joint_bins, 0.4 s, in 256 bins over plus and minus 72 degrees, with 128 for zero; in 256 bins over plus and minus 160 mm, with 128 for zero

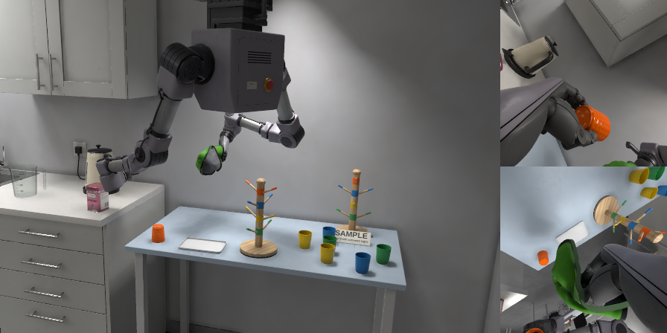R joints -3 35 112 84 -96 161, 391 -240 1149, 40 87 -29, -68 7 -73, 2, tips 14 32 125, 21 49 125, 5 49 127, -12 43 55, -28 40 51. L joints 24 -2 52 102 -69 -12, 540 -25 1156, -25 -95 17, -97 26 0, 42, tips 15 -17 125, 23 -74 126, 5 -74 126, -12 -43 56, -28 -40 51. Torso joints 746. Base. Camera -996 1169 1568, 61 -76 -22, -78 -63 3

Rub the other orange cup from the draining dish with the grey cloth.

106 147 146 105 127 129 0 128 129 127 127 127 127 128 127 127 128 128 128 128 128 128 128 128 128 128 128 128 72 128 128 128 128 128 128 128 128 128 128 128 128 128 128 128 128 128 128 128
